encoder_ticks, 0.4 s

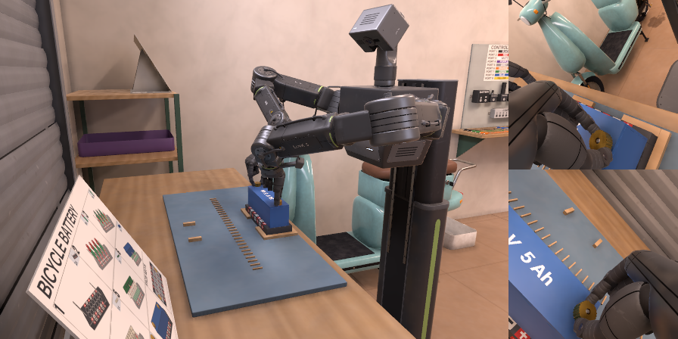R joints 113 38 -125 133 49 -63 100, 438 -90 114, -1 0 -100, 99 16 -1, 8, tips 13 25 104, 13 53 105, 5 38 53, -9 35 48, -18 35 43. L joints 99 41 -110 101 131 -61 -75, 437 91 113, 1 1 -100, 48 88 1, 7, tips 13 -26 104, 13 -54 105, 6 -38 53, -8 -35 47, -18 -35 43. Torso joints 715. Base. Camera 791 997 461, -29 -92 -26, -95 30 -1
3338,2475,631,3562,2611,1328,3185,8,13,25,104,13,53,105,5,38,53,-9,35,48,-18,35,43,3177,2518,795,3198,3533,1358,1193,7,13,-26,104,13,-54,105,6,-38,53,-8,-35,47,-18,-35,43,715,0,0,2048

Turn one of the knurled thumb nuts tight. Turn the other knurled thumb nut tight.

3360,2386,619,3551,2666,1222,3389,11,12,23,104,13,56,106,5,38,53,-8,34,49,-18,34,43,3152,2462,821,3123,3563,1227,1030,10,15,-23,104,13,-55,105,6,-38,53,-8,-35,47,-18,-34,44,716,0,0,2048
